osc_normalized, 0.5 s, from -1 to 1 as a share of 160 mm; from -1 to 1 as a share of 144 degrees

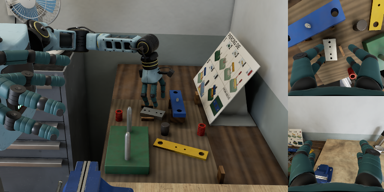R 305 -345 500, 94 16 -29, 16 -99 -4, 112, tips 19 -66 131, 19 66 131, -19 66 131, -19 -66 131. L 486 342 106, 17 -6 -98, -42 -91 -2, 58, tips 19 37 131, 19 -37 131, -19 -37 131, -19 37 131. Base. Camera 418 -717 704, 2 87 -48, 100 0 3

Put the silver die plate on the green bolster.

[0.000, 0.000, 0.000, 0.000, 0.000, 0.000, -1.00, 0.000, 0.000, 0.000, 0.000, 0.000, 0.000, 0.000, 0.000, 0.000, 0.000, 0.000, 0.000, 0.020, 0.121, -0.094, 0.014, 0.040, 0.022, -0.04, 0.000, 0.000, 0.000, 0.000, 0.000, 0.000, 0.000, 0.000, 0.000, 0.000, 0.000, 0.000, 0.000, 0.000, 0.000]
